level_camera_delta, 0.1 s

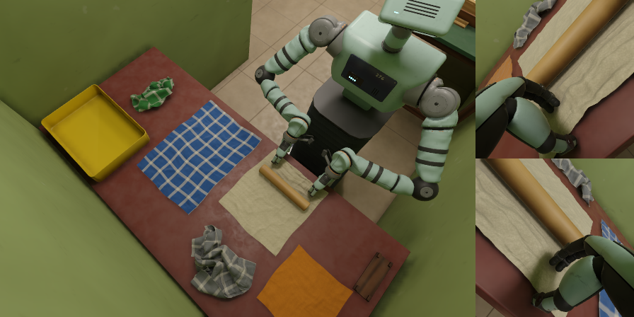R 208 1161 514, 0 100 0, -68 0 -73, 45, tips 13 10 104, 18 68 106, 3 68 105. L 351 1163 373, 0 100 0, 68 -1 73, 45, tips 12 -11 104, 18 -68 105, 3 -68 105. Base. Camera 1178, 1 91 40, 100 -1 0

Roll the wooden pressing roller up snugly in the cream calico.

R500501500500500500499t500501500i500500500m500499500 L499500500500500501499t500500500i500499500m500500500 B500500500
